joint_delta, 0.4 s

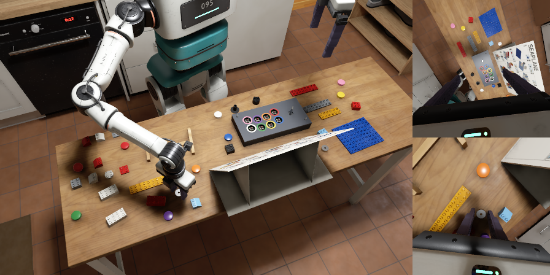R joints 70 56 -85 82 -100 77 -80, 498 -370 18, 0 0 -100, 95 31 0, 38. L joints 141 27 -124 76 -47 96 -82, 480 199 413, 0 0 -100, 86 -50 0, 128. Torso joints 388. Base. Camera 928 -543 1046, -46 31 -83, 57 82 -1

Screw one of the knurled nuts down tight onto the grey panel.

R500500499500500500500462 B500500500
